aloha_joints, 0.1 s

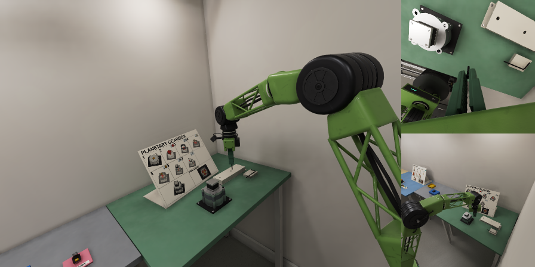R joints 1 24 86 0 70 -53, 829 -15 155, 0 0 -100, 78 -62 0, 7. Torso joints 268. Camera 129 457 548, 87 -41 -26, -45 -89 -11
[0.019, 0.417, 1.504, 0.001, 1.225, -0.921, 0.06, 0.268]

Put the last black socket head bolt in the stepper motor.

[0.018, 0.417, 1.504, -0.002, 1.224, -0.919, 0.00, 0.268]
